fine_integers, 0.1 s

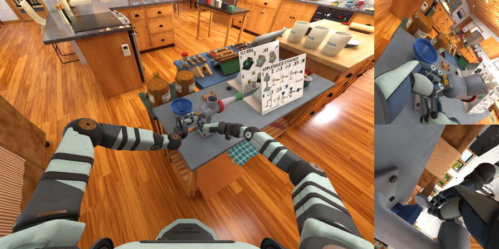R 622 -68 102, 82 50 -26, -51 86 3, 4, tips 12 31 105, 20 47 105, 5 48 105, -8 37 47. L 611 -45 167, 52 -85 0, -76 -47 44, 0, tips 11 -31 103, 23 -47 105, 4 -40 102, -8 -37 47. Base. Head 0 50. Camera 133 -1 677, 64 0 -77, 0 -100 0
62244,-6753,10210,-4669,17984,4055,375,1210,3077,10469,2024,4661,10495,470,4761,10491,-844,3662,4651,61131,-4481,16726,16599,-4756,12764,30,1129,-3091,10301,2337,-4727,10499,383,-4036,10201,-820,-3657,4669,0,0,0,1,8717

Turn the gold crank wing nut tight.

62200,-6737,10170,-4696,17985,4032,0,1363,4904,9763,1776,3583,10020,446,4074,10169,-843,3670,4654,61237,-4488,16961,16527,-5111,13097,0,1325,-5098,9375,1812,-3579,9996,417,-3445,9889,-818,-3619,4669,4,-7,-2,10,8718
